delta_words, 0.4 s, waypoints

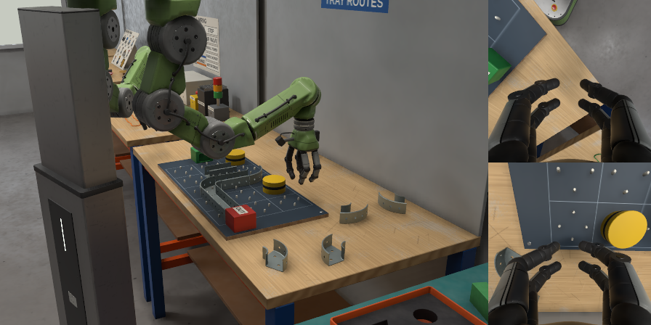R 163 564 1451, -1 100 1, -47 -2 88, 28, tips 18 -22 146, 18 22 146, -18 22 146, -18 -22 146. L -355 528 1916, 0 100 0, -96 0 29, 30, tips 18 23 146, 18 -23 147, -18 -23 147, -18 23 147. Base. Camera 1475, -1 34 94, 100 2 0

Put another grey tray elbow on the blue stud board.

R right 98 down 4 near 84 tipnear 1 ccw 2 close 11t500504500i500496499m500495499r500505499 L down 1 tipaway 0 open 1t500500500i500500500m500500500r500500500 B500500500
